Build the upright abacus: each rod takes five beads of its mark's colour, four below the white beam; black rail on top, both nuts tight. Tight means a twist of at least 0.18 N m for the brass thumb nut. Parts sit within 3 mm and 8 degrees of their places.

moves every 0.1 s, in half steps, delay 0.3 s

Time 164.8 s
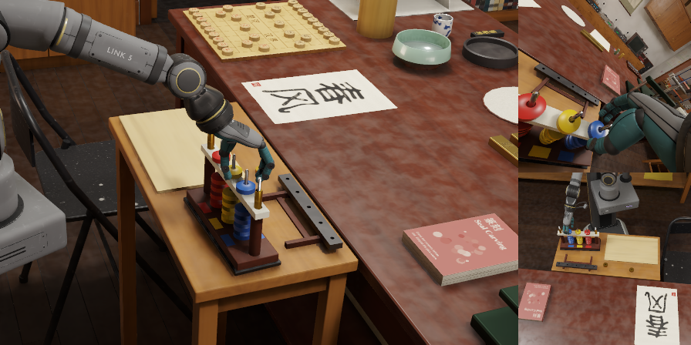C532 R503697562501600500600500504040t513513605i520566605m505566606e404625545

R496392505
R500406500
R502430501
R501462503
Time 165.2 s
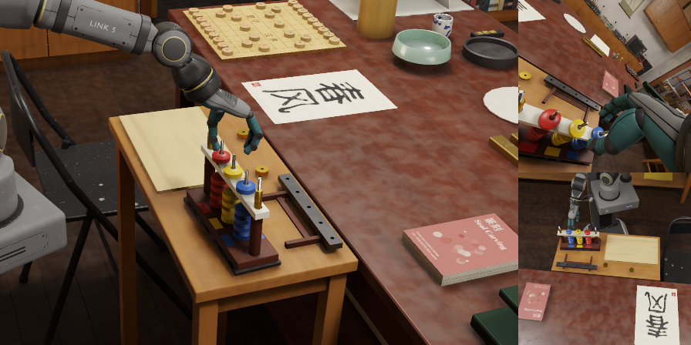C532 R498686568501600499600499504040t513513605i520566605m505566606e397623550

hold
hold
hold
hold
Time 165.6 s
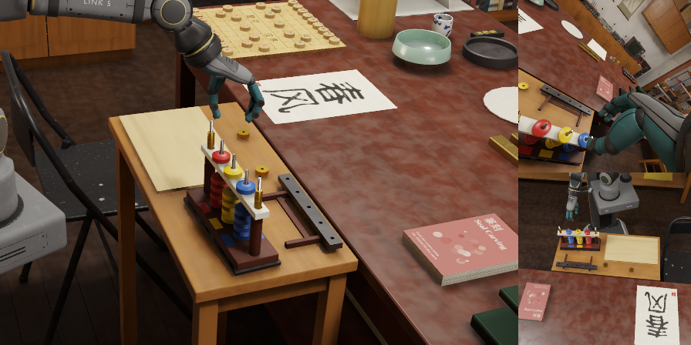C532 R498672569500600500600500504041t513513605i520566605m505566606e395623549

hold
R503498499
R503488497
R507468498497502497500e497496522
R510448501496502494500e494490549
R518434508492500493500e498488575
R527430521492496493500e512492590
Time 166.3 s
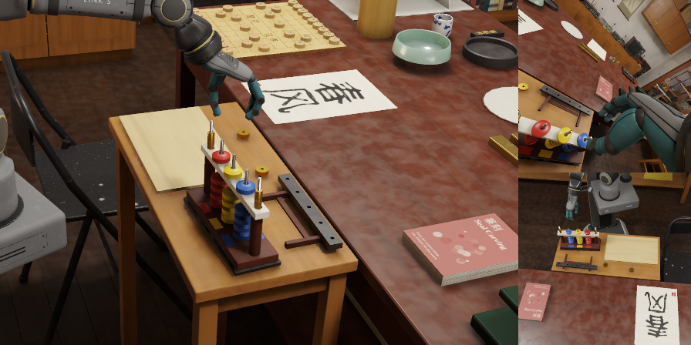C532 R498671568500600500600500504041t513513605i520566605m505566606e395623549

R541438537491490495500e530500600
R554460554491484497500e552512604
R570492563494478500500
R579524566497474503500
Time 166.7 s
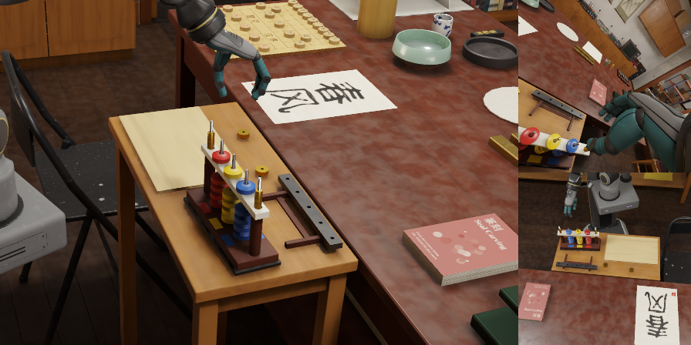C532 R501660569504600496600496504041t513513605i520566605m505566606e395621560

R586550558502470507500
R586568547506470508500
R580576533510472508500e595554519
R565572521513476506500e578550507
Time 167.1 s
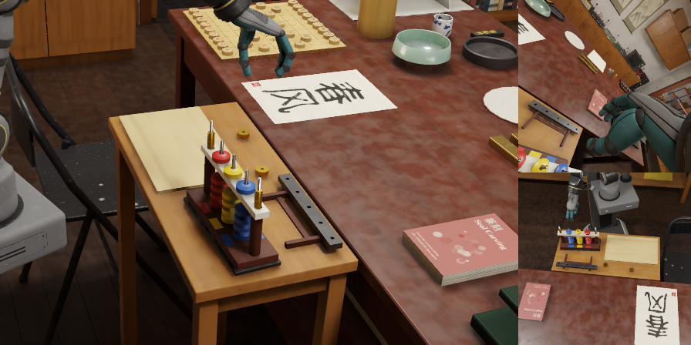C532 R511657579505600492599496516041t513513605i520566605m505566606e407625577

R547558511511482504500e555540499
R528536505508488501500
hold
hold
